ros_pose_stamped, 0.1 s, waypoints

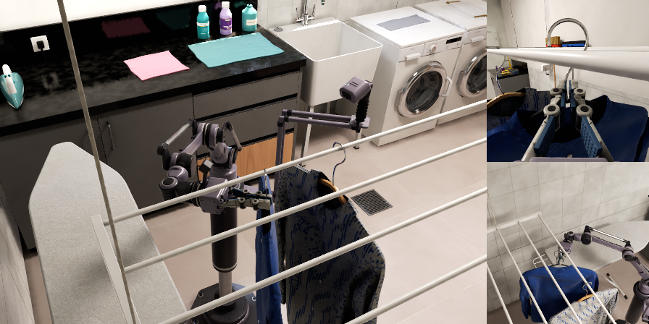R 571 314 1398, 0 99 13, 100 0 -4, 3. Camera 1328 503 2113, -75 -24 -61, -31 95 1
pose: {position: {x: 0.5713, y: 0.3143, z: 1.3981}, orientation: {x: -0.475, y: -0.456, z: -0.523, w: 0.541}}
gripper: {position: 0.0034}

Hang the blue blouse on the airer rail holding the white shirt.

pose: {position: {x: 0.5644, y: 0.3069, z: 1.4096}, orientation: {x: -0.474, y: -0.454, z: -0.524, w: 0.542}}
gripper: {position: 0.0002}
